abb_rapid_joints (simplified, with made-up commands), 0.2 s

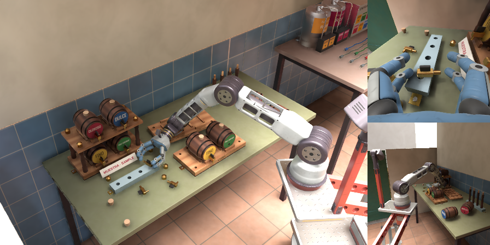R joints 32 65 78 84 71 -51, 1012 -163 58, 60 73 -32, 78 -63 1, 71, tips 18 -44 147, 18 44 146, -18 42 146, -18 -42 146. Torso joints 366. Base. Camera 925 1134 1329, -5 -78 -63, -100 6 0
MoveAbsJ [31.6,64.5,77.7,84.2,70.7,-50.6], v10, fine, tool0;
g_MoveTo 71.5;
Set_thumb [18.3,-43.7,146.8];
Set_index [18.4,43.8,146.5];
Set_middle [-18.4,41.7,146.3];
Set_ring [-18.4,-41.9,146.4];
Set_torso [365.5];
Set_base [0.0,0.0,0.0];

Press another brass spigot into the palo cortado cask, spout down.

g_MoveTo 72.0;
Set_thumb [18.3,-43.5,146.8];
Set_index [18.4,44.1,146.5];
Set_middle [-18.4,43.1,146.3];
Set_ring [-18.4,-43.3,146.4];
